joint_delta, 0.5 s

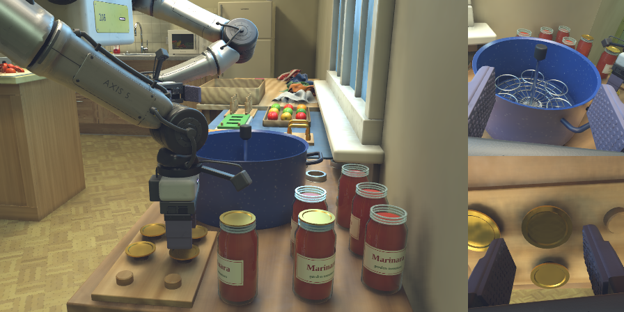R joints 61 75 -102 106 69 -55 31, 367 -448 65, 0 0 -100, 13 -99 0, 64. L joints 70 -1 -141 131 -42 -115 -69, 274 -55 229, 82 -57 0, -57 -82 0, 86. Torso joints 407. Base. Camera 535 -1065 378, -13 95 -28, 99 13 0

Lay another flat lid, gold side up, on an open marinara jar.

R475474496460493529498500 B500500500
